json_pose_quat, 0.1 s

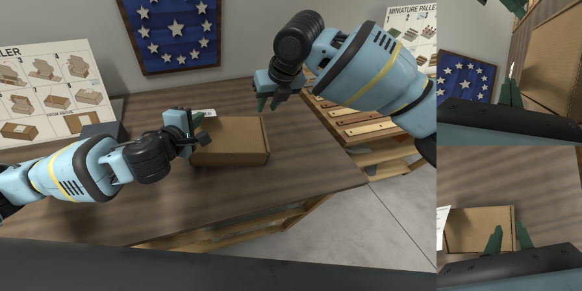R 601 -106 163, 22 5 -97, 24 -97 0, 30. L 546 83 161, 89 -32 -31, -35 -7 -94, 0. Base. Head 4 53. Camera 185 5 510, 60 4 -80, 7 -100 0
{"right": {"position": [0.601, -0.106, 0.163], "rotation": [0.011, -0.986, -0.118, -0.115], "gripper": 0.030}, "left": {"position": [0.546, 0.083, 0.161], "rotation": [0.292, -0.523, 0.616, -0.511], "gripper": 0.000}, "base": [0.000, 0.000, 0.000], "head": [0.072, 0.919]}

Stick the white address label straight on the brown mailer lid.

{"right": {"position": [0.602, -0.106, 0.163], "rotation": [0.012, -0.986, -0.118, -0.116]}, "left": {"position": [0.535, 0.025, 0.150], "rotation": [0.287, -0.491, 0.632, -0.526]}, "head": [0.074, 0.918]}
